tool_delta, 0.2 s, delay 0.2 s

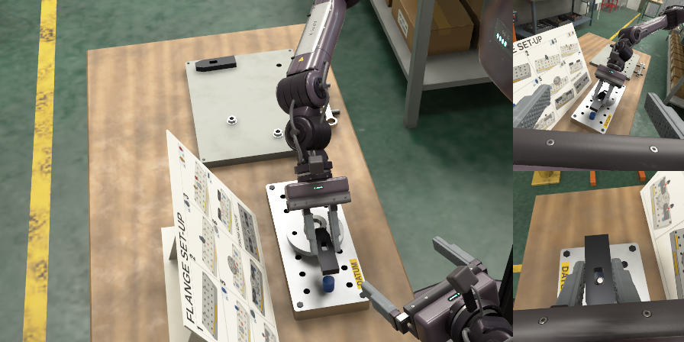R 83 1124 916, 12 64 -76, -99 0 -16, 29. L 171 868 667, -46 28 84, 85 -13 51, 110. Base. Camera 1208, -3 71 70, 100 4 0

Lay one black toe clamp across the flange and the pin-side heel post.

R485500512500500500471 L500500500 B500500500
